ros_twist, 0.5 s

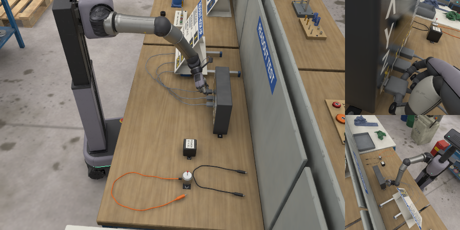R 574 -306 53, 53 -18 -83, -35 -94 -3, 13, tips 11 21 91, 16 57 92, 5 37 53, -8 36 47. Base. Camera 190 -1521 1135, 11 70 -71, 99 -15 0

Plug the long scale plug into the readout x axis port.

twist: {linear: {x: 0.004, y: 0.000, z: 0.000}, angular: {x: 0.00, y: 0.00, z: 0.00}}
gripper: {position: 0.000}
thumb: {thumb_x: 0.000, thumb_y: 0.000, thumb_z: 0.000}
index: {index_x: 0.000, index_y: 0.000, index_z: 0.000}
middle: {middle_x: 0.000, middle_y: 0.000, middle_z: 0.000}
ring: {ring_x: 0.000, ring_y: 0.000, ring_z: 0.000}
cmd_vel: {linear: {x: 0.000, y: 0.000}, angular: {z: 0.000}}
